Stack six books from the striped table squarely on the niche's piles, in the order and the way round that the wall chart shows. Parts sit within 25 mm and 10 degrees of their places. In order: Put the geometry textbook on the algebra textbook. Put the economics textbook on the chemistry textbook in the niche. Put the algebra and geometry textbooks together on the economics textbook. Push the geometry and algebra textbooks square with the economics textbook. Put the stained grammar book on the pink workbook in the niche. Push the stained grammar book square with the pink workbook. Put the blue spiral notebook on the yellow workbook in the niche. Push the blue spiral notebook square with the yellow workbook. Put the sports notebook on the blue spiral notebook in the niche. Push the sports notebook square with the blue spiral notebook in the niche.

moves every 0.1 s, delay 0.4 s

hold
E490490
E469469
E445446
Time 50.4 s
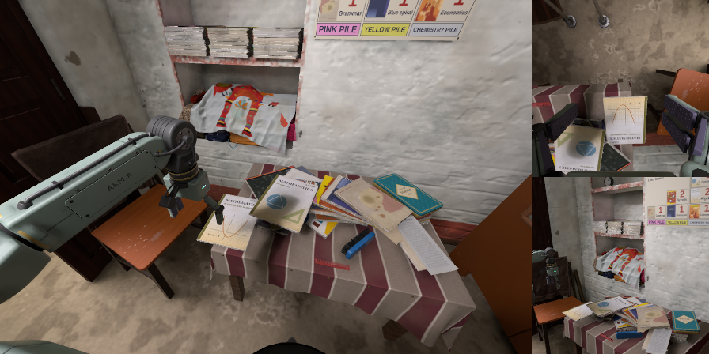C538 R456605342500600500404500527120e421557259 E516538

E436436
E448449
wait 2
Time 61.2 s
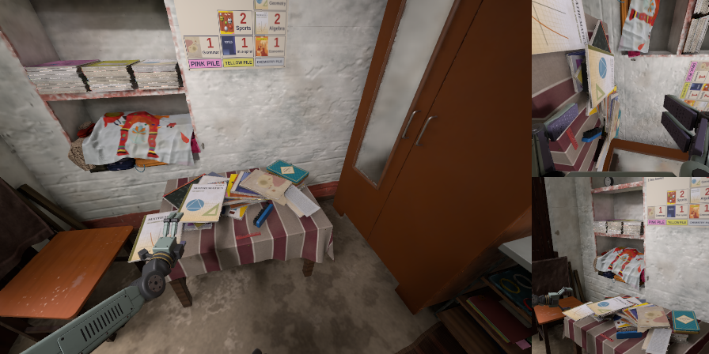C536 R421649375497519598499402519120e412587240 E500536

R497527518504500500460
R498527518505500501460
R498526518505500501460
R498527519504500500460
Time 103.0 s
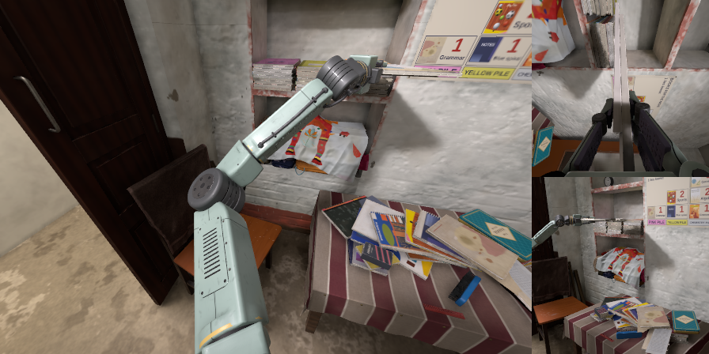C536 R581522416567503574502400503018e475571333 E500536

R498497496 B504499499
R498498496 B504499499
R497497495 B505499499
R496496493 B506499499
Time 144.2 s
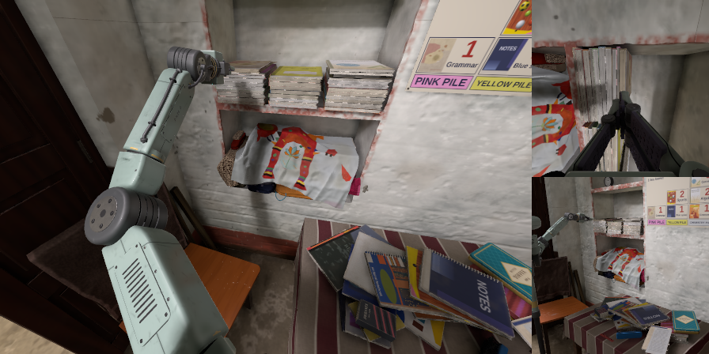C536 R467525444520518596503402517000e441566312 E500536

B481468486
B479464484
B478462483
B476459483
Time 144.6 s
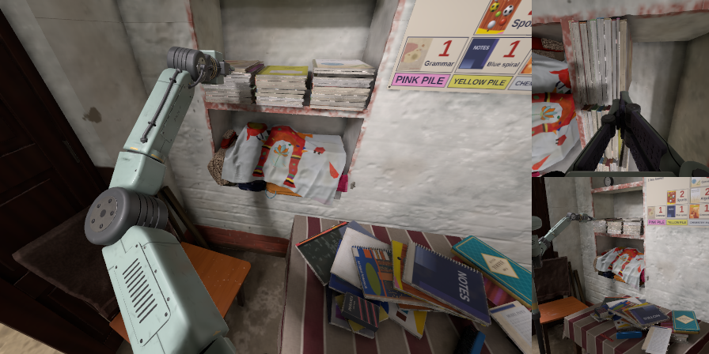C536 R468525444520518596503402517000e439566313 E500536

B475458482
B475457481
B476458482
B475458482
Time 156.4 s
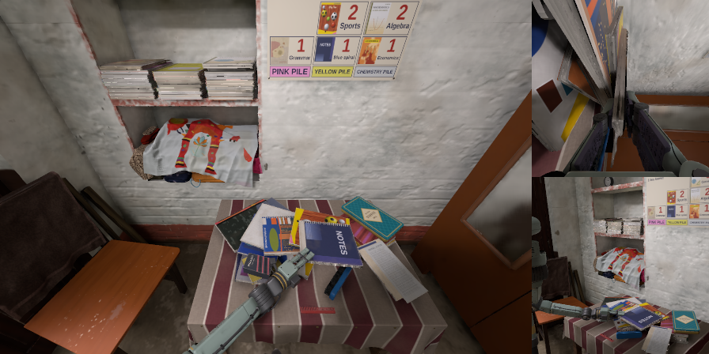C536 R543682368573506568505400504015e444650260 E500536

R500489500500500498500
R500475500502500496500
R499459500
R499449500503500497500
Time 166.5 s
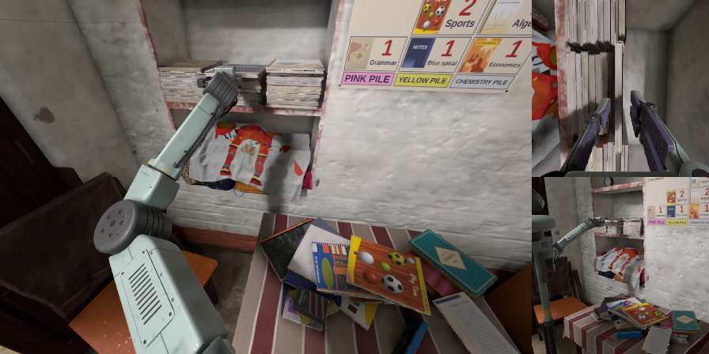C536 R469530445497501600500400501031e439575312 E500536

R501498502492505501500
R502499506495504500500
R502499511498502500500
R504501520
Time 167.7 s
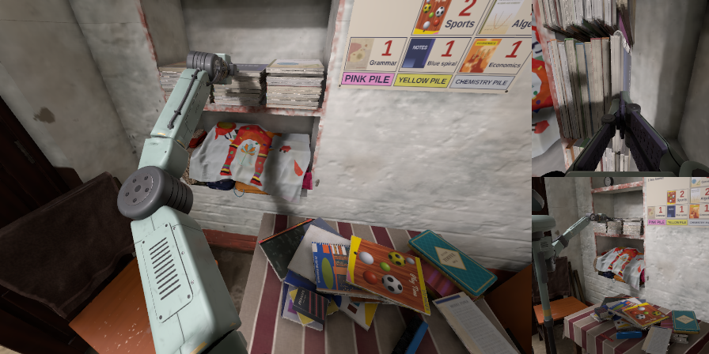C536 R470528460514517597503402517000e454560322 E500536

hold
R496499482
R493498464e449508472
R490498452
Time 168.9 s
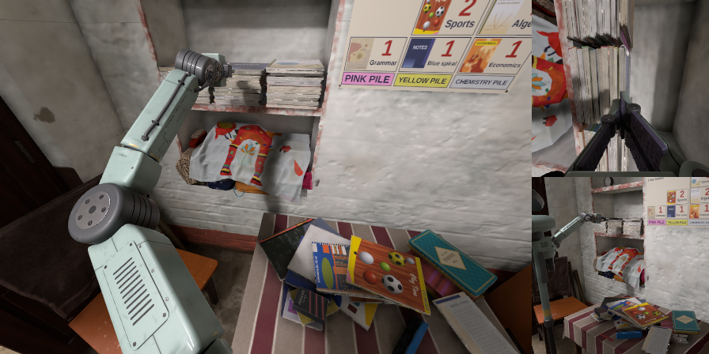C536 R468527445513517598503401516000e439563310 E500536

R501499499 B483484497
B475477495
B468471494
B463466493
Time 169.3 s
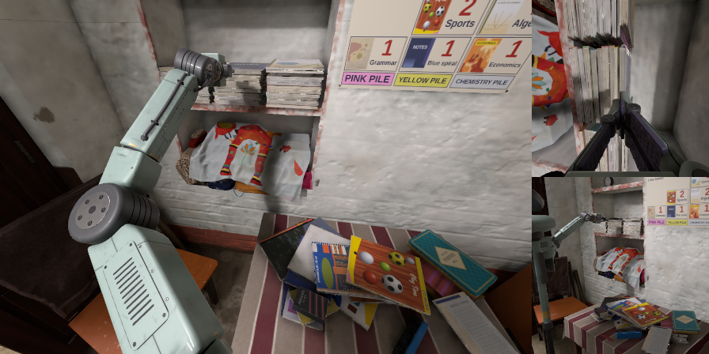C536 R467527445514517598502401517000e439563310 E500536

B460463493
B457461493
B456460492
B459462493
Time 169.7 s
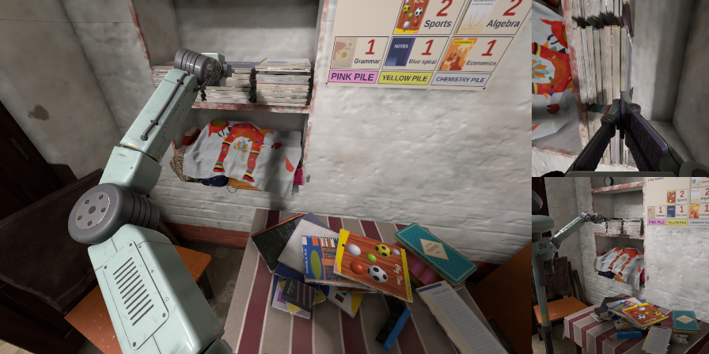C536 R467527445514517598502401517000e439563310 E500536

B462464493
B465468494
B470473494
B477480496
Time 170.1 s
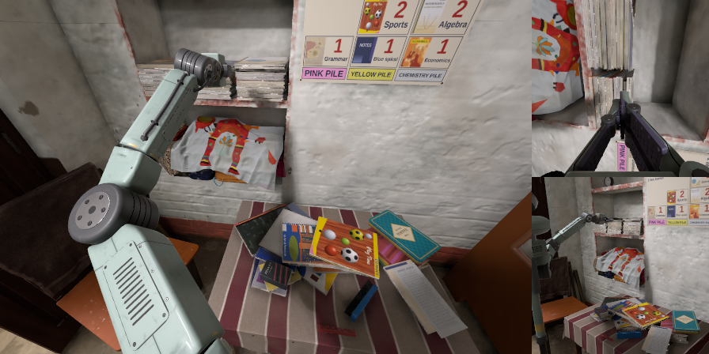C536 R467526445514517598503401517000e439563310 E500536

B485486497
hold
hold
hold
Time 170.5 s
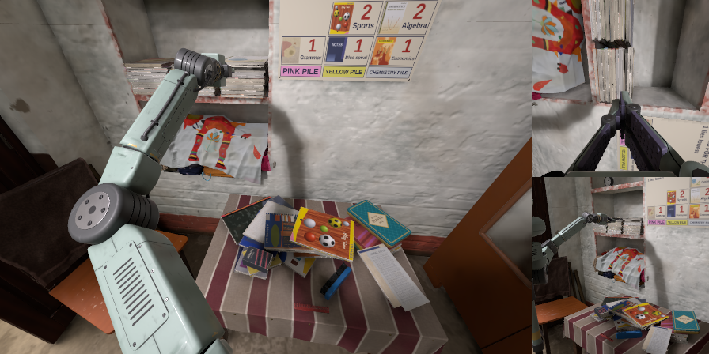C536 R467526445514517598503401517000e439563310 E500536

hold
hold
hold
hold
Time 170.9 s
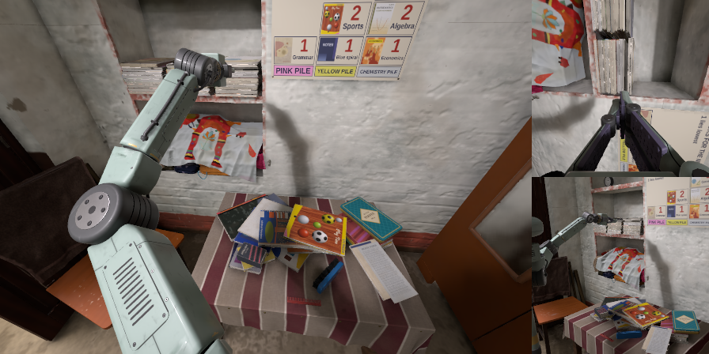C536 R467526445514517598503401517000e439563310 E500536

hold
hold
R500501500
R503507504499500500500
R509519511497501500500
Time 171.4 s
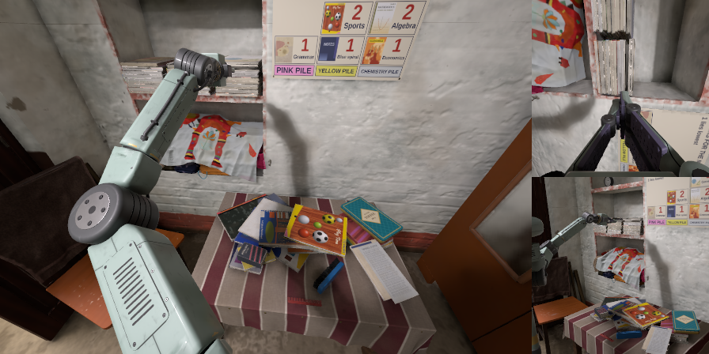C536 R467527445514517598503401517000e439563310 E500536

R518535519494501499500
R529553525490502499500e521518523
R539567529488502500500e528523528
R550585530485503501500e536529530
R560596527483504502500
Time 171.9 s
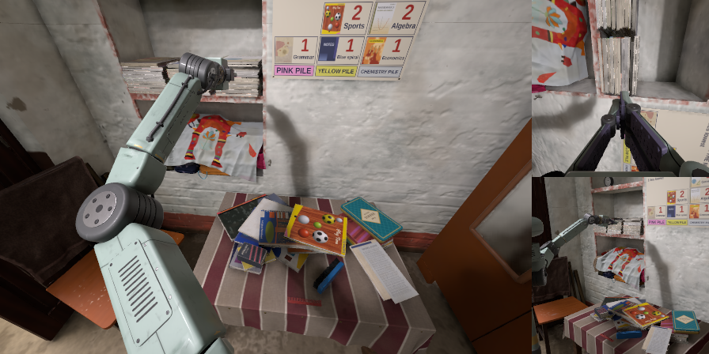C536 R470532448515520597503402520000e440564311 E500536

R570608520481505504500
R577615511481505506500
R578619501480505506500
R571618492480503505500
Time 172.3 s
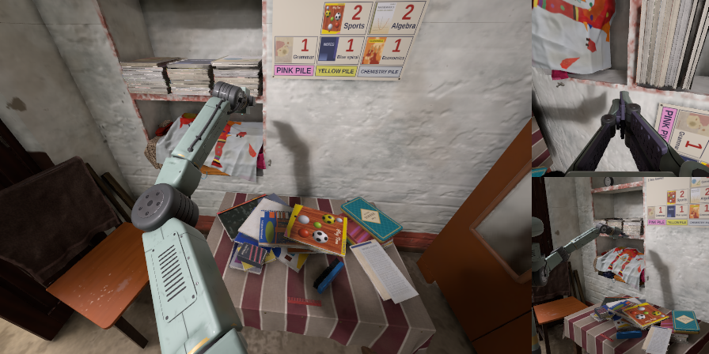C536 R488563460518538591504408538000e452573322 E500536

R562613483481501504500e556537509
R552603477482501505500
R544591472484501505500
R537578471487501506500
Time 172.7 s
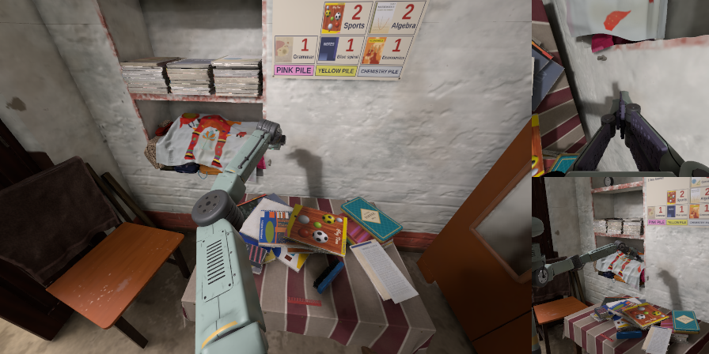C536 R520612464521564574514423562000e474586333 E500536

R526559474490500505500
R517538481493500504500
R508519490
hold
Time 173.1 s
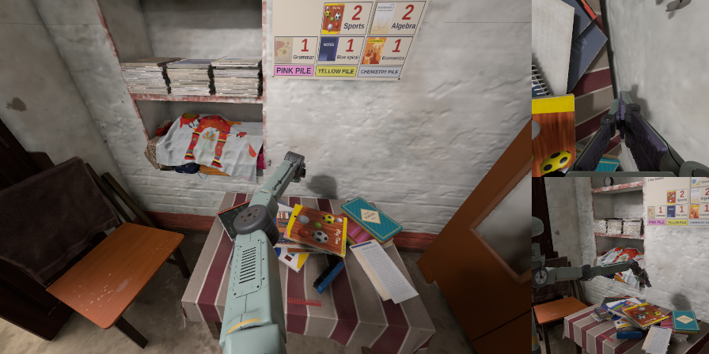C536 R541655454517581556519442579000e496601336 E500536

hold
hold
R500500500
hold
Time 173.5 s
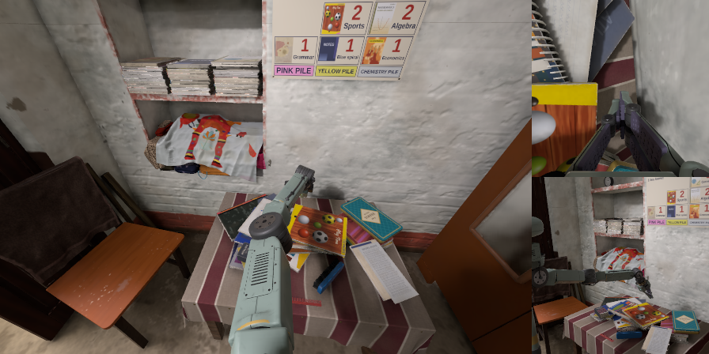C536 R548670447513586549522450583000e505606335 E500536

hold
R499497500
R499496500
hold
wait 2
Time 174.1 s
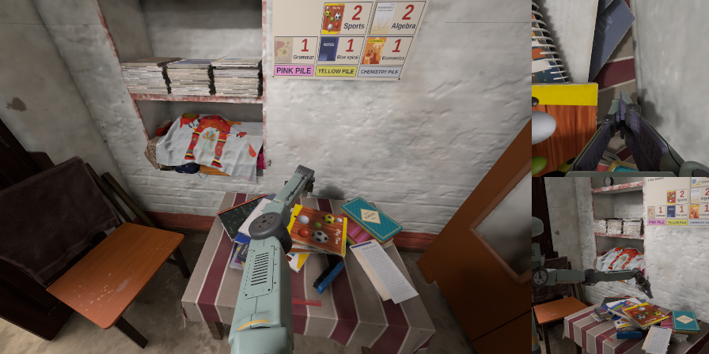C536 R548670447513586549522450584000e505606334 E500536

R500512500499501500500
R500524500
R500528499
R499522498
R495512493
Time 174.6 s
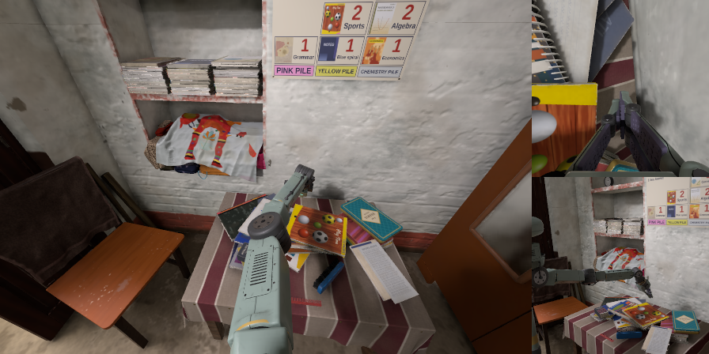C536 R547669447513586549522450584000e504606335 E500536

R490505485
R484502479
R480501474
R479500471
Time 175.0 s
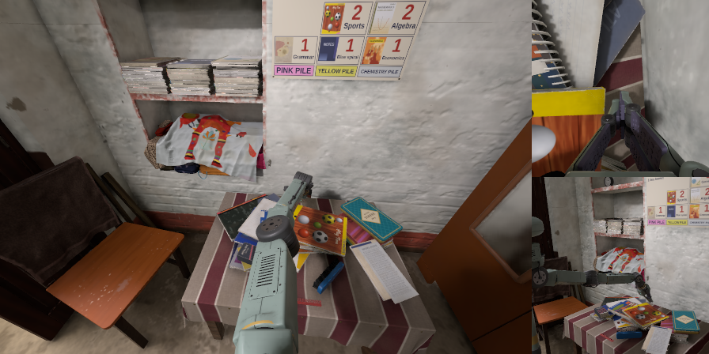C536 R547679447513587548523451584000e510608334 E500536

R480500471
R483501472e464513484
R484501473
R486501473
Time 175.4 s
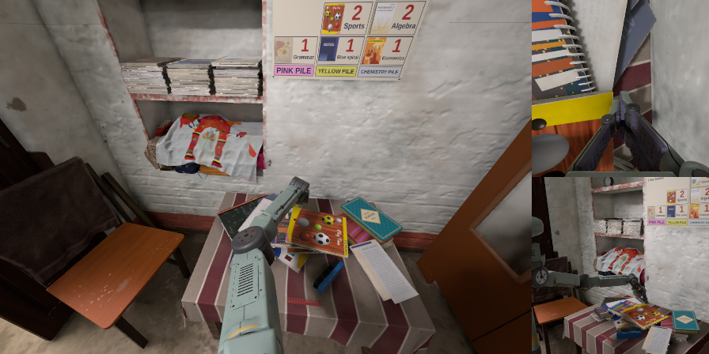C536 R541680438513587548523450584000e490617330 E500536

R487498474
R492484484
R497470493500500500534
R499471488504503498500
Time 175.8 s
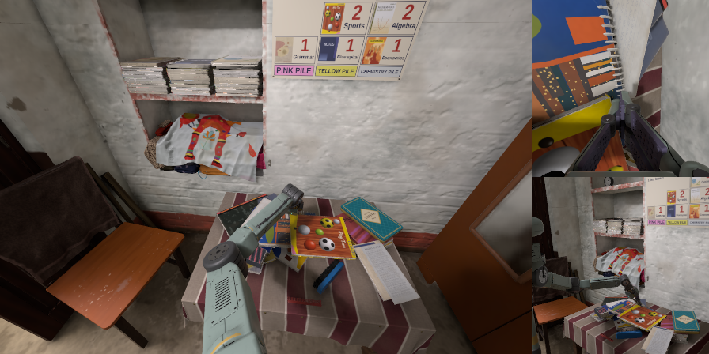C536 R534679426513586549523450583000e474624322 E500536

R498484477508506496500
R497493466512507493500e467526460
R497497460513508492500
R497499457514509492500
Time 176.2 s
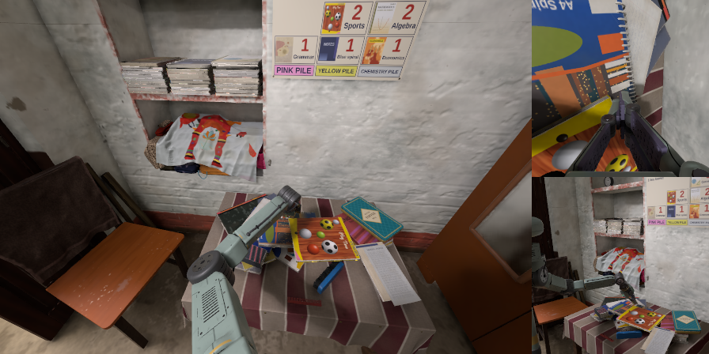C536 R531673419513586549523449583000e466625318 E500536

R498499458514509492500
R498500457514509492500
R498499458514508493500
R498499457515508493500
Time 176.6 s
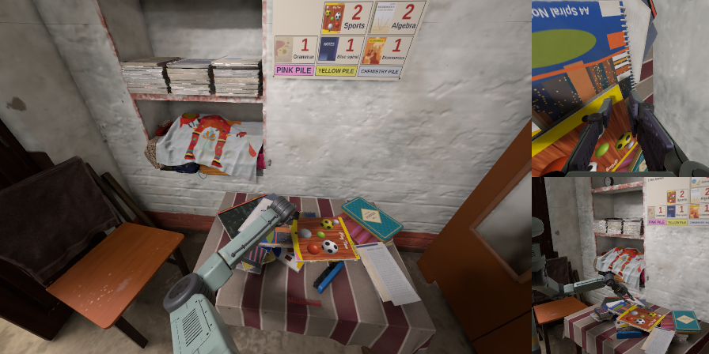C536 R529668406525576560525435572031e454634303 E500536

R498499458514509492500
R498500457514509492500
R497501456514509492500
R494504458514508492500
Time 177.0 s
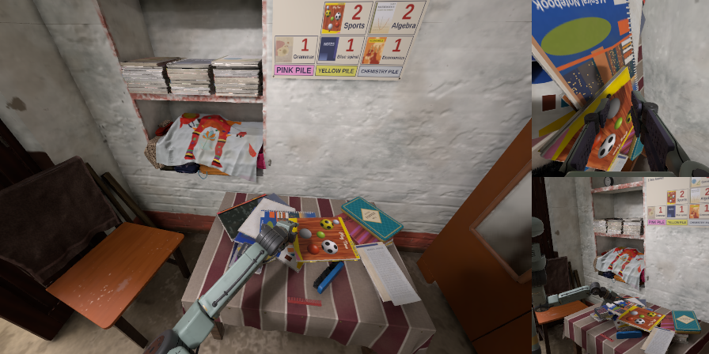C536 R528667388540559570525419553034e447647276 E500536

R488509459514507491500
R481516462514504490500
R477521467512502490500
R484516479508501493500
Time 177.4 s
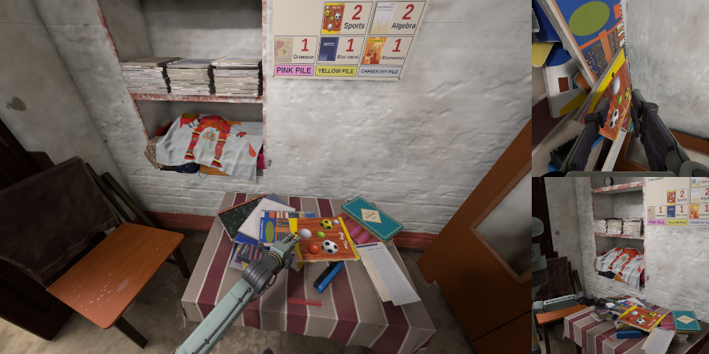C536 R528666370554538575520407532034e440647252 E500536

R493507491
hold
hold
hold
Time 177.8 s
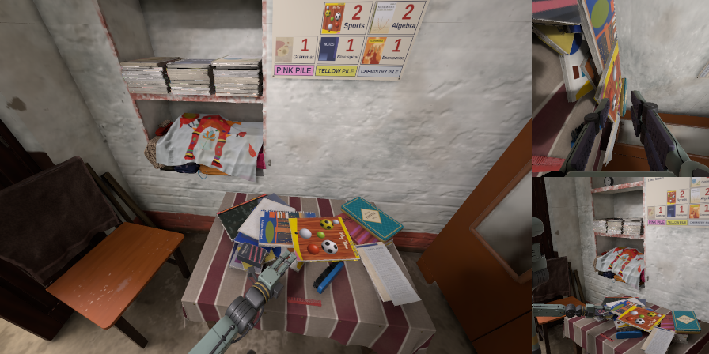C536 R521672354562514577509401511034e433638236 E500536

hold
R499502500
R499503501
hold
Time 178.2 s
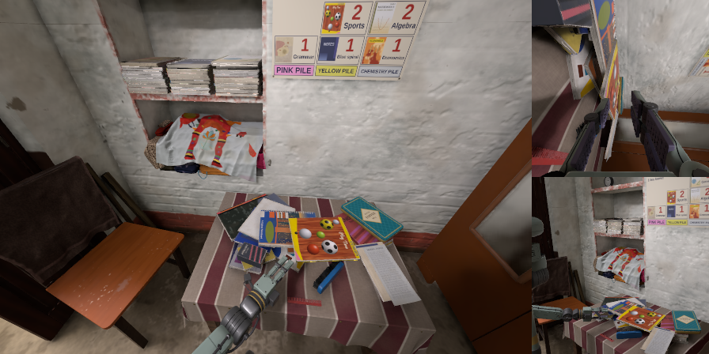C536 R519673352563510577506401508034e432637234 E500536

hold
hold
R507513502
R515526506
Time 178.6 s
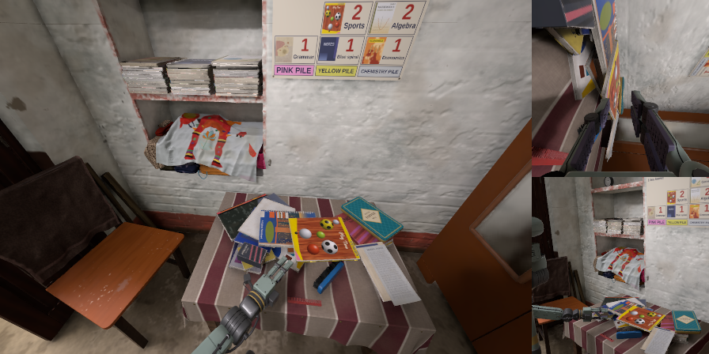C536 R519674352563511577506401508034e432637235 E500536

R520526513
R520516518
R521509522
R521505525
R521504525
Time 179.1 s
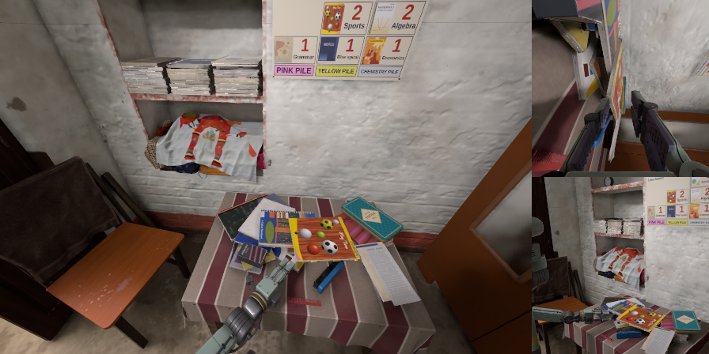C536 R522679353563510577506401508034e435641237 E500536

R521503524
R515502518
R508501511
R503501504
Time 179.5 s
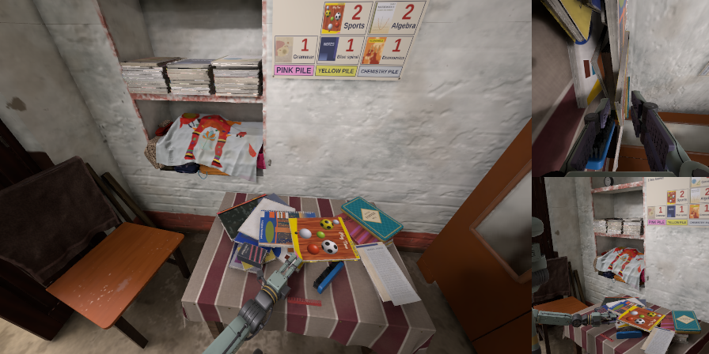C536 R531684362563510577506401508034e442649245 E500536

hold
hold
R500499500500501500466
hold
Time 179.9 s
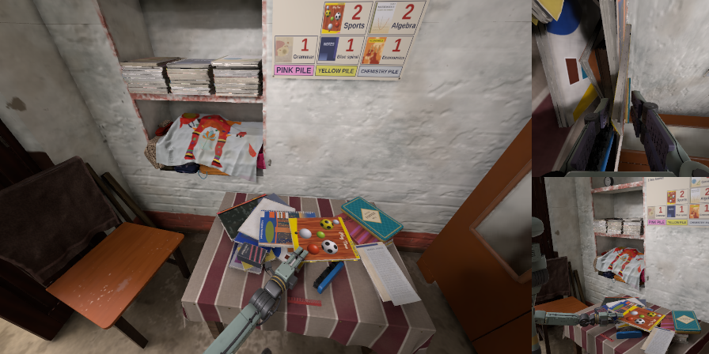C536 R538685370563510577506401509034e448654253 E500536

hold
hold
hold
hold
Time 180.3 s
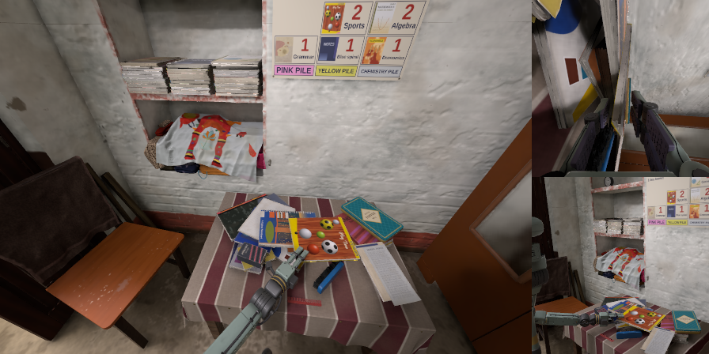C536 R538685370563511577506401509033e448654253 E500536

hold
R499502500
hold
hold
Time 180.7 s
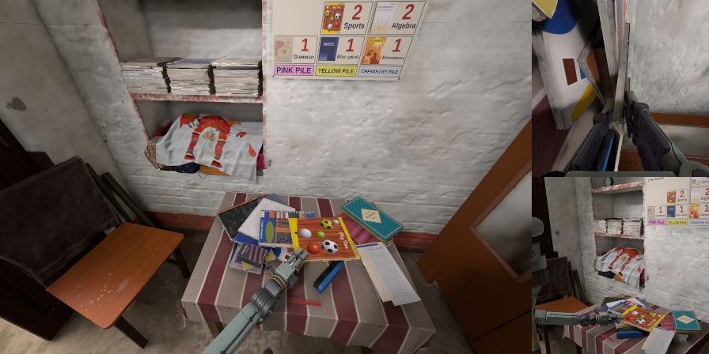C536 R538685370564510577506400507015e448653253 E500536

R499488500501500497500
R499474500504500495500
R500460500504499496500
R499448501503499497500
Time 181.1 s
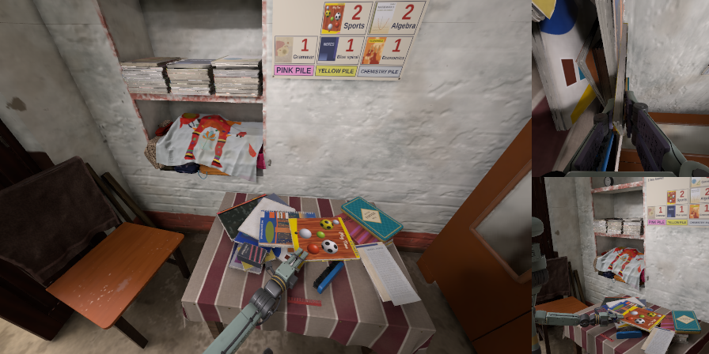C536 R538685371564508577506400506013e448654253 E500536

R495442504502499497500
R490442508502498497500
R485444511503496497500
R482445513503495497500e503502498
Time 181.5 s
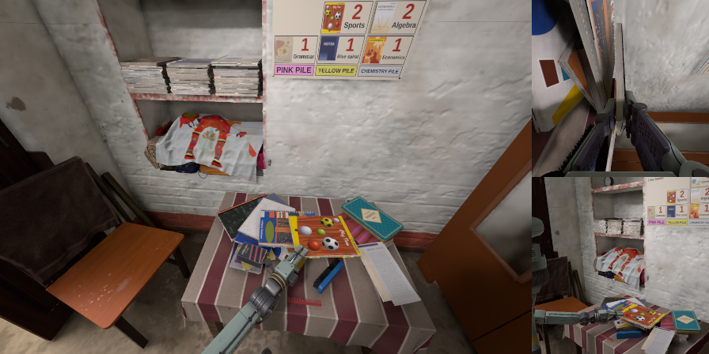C536 R537676370564503577502400502012e447653252 E500536

R480447515503494497500e505504501
R480448515503494498500e504503505
R479446515503494498500e503502509
R480446514503495497500e502500513
